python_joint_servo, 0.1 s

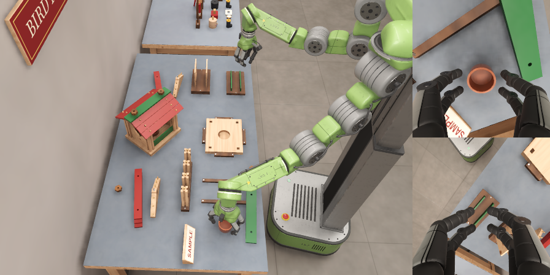R joints 10 -7 71 41 131 134 68, 528 -272 201, 0 0 -100, 60 80 0, 22, tips 18 -19 147, 18 19 146, -18 19 146, -18 -19 147. L joints 40 18 22 46 33 -104 -26, 458 514 37, 0 0 -100, -95 31 0, 69, tips 18 43 147, 18 -43 147, -18 -43 146, -18 42 146. Torso joints 825. Base. Camera 417 1068 1254, 14 -61 -78, -97 -23 1
right.servo_j([0.171, -0.117, 1.247, 0.716, 2.280, 2.337, 1.185])
right.gripper.move(0.022)
right.move_thumb(0.018, -0.019, 0.147)
right.move_index(0.018, 0.019, 0.146)
right.move_middle(-0.018, 0.019, 0.146)
right.move_ring(-0.018, -0.019, 0.147)
left.servo_j([0.699, 0.318, 0.384, 0.801, 0.569, -1.815, -0.448])
left.gripper.move(0.069)
left.move_thumb(0.018, 0.043, 0.147)
left.move_index(0.018, -0.043, 0.147)
left.move_middle(-0.018, -0.043, 0.146)
left.move_ring(-0.018, 0.042, 0.146)
torso.move(0.825)
base.move(0.000, 0.000, 0.000)

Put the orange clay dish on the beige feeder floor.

right.move_index(0.018, 0.019, 0.147)
right.move_middle(-0.018, 0.019, 0.147)
left.servo_j([0.700, 0.323, 0.375, 0.796, 0.562, -1.799, -0.455])
left.move_middle(-0.018, -0.043, 0.147)
left.move_ring(-0.018, 0.043, 0.147)
